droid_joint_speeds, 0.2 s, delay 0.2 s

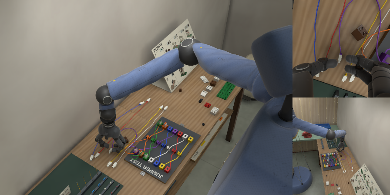R joints 76 17 -105 77 -67 -7 -58, 803 -15 32, -1 3 -100, -88 -47 -1, 19, tips 0 -21 159, 15 20 160, -15 20 160. Torso joints 844. Base. Camera -81 654 1445, 49 -52 -69, -73 -68 -1

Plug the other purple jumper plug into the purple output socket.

[0.01, 0.03, -0.02, 0.02, 0.05, 0.02, -0.21, 0.87, 0.000, 0.000, 0.000, 0.000, 0.000, 0.000, 0.000, 0.000, 0.000, 0.000, 0.000, 0.000, 0.00]
